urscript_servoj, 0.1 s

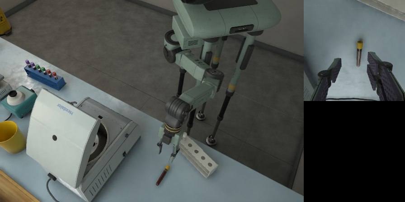R joints -108 104 69 69 88 97 171, 444 616 112, 19 23 -95, -72 69 2, 50. Torso joints 591. Camera 594 1041 1058, -13 -59 -79, -98 22 -1
servoj([-1.8838, 1.8105, 1.2107, 1.1971, 1.5442, 1.6926, 2.9771])
rq_move(148)
set_torso([0.591])

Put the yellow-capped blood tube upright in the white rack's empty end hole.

servoj([-1.9016, 1.7722, 1.2250, 1.2265, 1.5682, 1.6457, 2.9863])
rq_move(173)
